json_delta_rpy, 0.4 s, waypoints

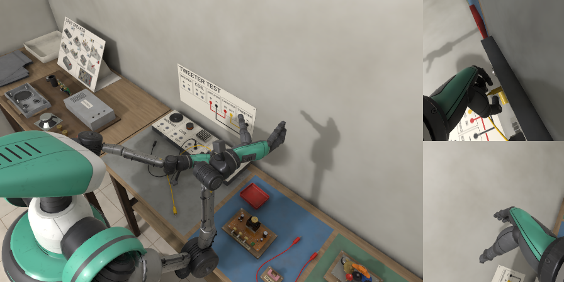R 563 -257 1337, 86 50 12, 51 -86 -5, 96, tips 15 -12 123, 21 106 124, 4 106 125, -13 107 122, -28 104 102. L 674 34 858, 90 29 -32, -30 95 2, 16, tips 17 -25 107, 17 -69 108, 6 -44 71, -10 -40 63, -22 -40 57. Base. Camera 6 -599 1940, 49 47 -73, 70 -72 1

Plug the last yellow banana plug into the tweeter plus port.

{"right": {"position": {"x": -0.1, "y": 0.1, "z": 0.0}}, "left": {"position": {"x": -3.5, "y": -1.7, "z": 0.5}, "grip": 0.16, "thumb": {"thumb_x": 0.0, "thumb_y": 0.4, "thumb_z": 0.2}, "index": {"index_x": 0.4, "index_y": -0.2, "index_z": 0.2}, "middle": {"middle_x": 0.6, "middle_y": 0.9, "middle_z": 2.9}, "ring": {"ring_x": 0.0, "ring_y": 0.4, "ring_z": 2.3}, "little": {"little_x": 0.0, "little_y": 0.0, "little_z": 1.3}}, "base": {"forward": 0.0, "left": -0.1, "turn_left": 0.0}}
